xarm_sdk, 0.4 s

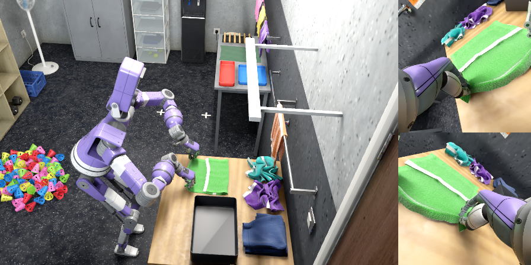R 456 -76 818, 0 0 -100, 100 -1 0, 0, tips 20 45 122, 26 59 125, 4 52 124, -13 52 121. L 460 136 818, 0 0 -100, -100 2 0, 0, tips 15 -36 125, 21 -50 126, 5 -50 125, -13 -47 122. Base. Camera 608 -1422 2391, -5 75 -66, 100 9 2
right.set_servo_cartesian([456.2, -76.3, 818.0, 179.9, -0.2, 89.1])
right.set_gripper_position(0)
right.move_thumb(19.8, 45.1, 121.6)
right.move_index(25.7, 59.4, 125.2)
right.move_middle(4.3, 52.4, 123.5)
right.move_ring(-12.8, 52.0, 121.5)
left.set_servo_cartesian([460.3, 136.4, 818.0, -179.9, 0.1, -91.1])
left.set_gripper_position(0)
left.move_thumb(15.3, -36.0, 125.2)
left.move_index(20.6, -50.4, 125.6)
left.move_middle(5.2, -50.0, 125.1)
left.move_ring(-12.6, -47.2, 121.7)
base.move(0.0, 0.0, 0.0)

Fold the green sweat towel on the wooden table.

right.set_servo_cartesian([485.2, -77.8, 850.7, 179.9, -0.2, 89.2])
right.move_thumb(19.3, 71.0, 107.4)
right.move_index(20.2, 39.1, 116.1)
right.move_middle(4.7, 45.9, 120.0)
right.move_ring(-12.7, 51.6, 121.4)
left.set_servo_cartesian([493.1, 136.4, 850.5, -179.9, 0.2, -91.1])
left.move_thumb(20.0, -74.8, 105.4)
left.move_index(18.9, -27.5, 114.6)
left.move_middle(4.8, -40.3, 119.9)
base.move(-0.1, -0.1, 0.0)
